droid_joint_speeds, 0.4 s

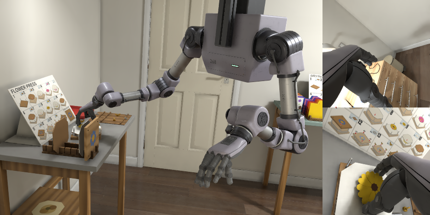R joints -1 36 86 4 -65 61, 442 -586 59, 0 0 -100, 57 -82 0, 79, tips 15 1 125, 25 94 126, 5 95 125, -12 41 58, -28 39 52. L joints -14 11 133 0 -69 0, 419 324 179, 23 18 -96, -97 9 -22, 96, tips 15 12 123, 26 -105 124, 5 -106 125, -16 -106 122, -40 -102 103. Torso joints 545. Base. Camera 1008 841 606, -57 -77 -28, -81 58 6

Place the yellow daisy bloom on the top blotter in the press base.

[0.01, -0.04, -0.07, -0.03, 0.07, -0.01, 0.33, -0.001, -0.005, 0.000, 0.000, 0.000, 0.000, 0.000, 0.000, 0.000, 0.000, 0.000, 0.000, 0.000, 0.000, 0.000, 0.00, 0.00, 0.00, 0.00, 0.00, 0.00, 0.00, 0.000, 0.000, 0.000, 0.000, 0.000, 0.000, 0.000, 0.000, 0.000, 0.000, 0.000, 0.000, 0.000, 0.000, 0.000, 0.000, 0.000, 0.000, 0.000]
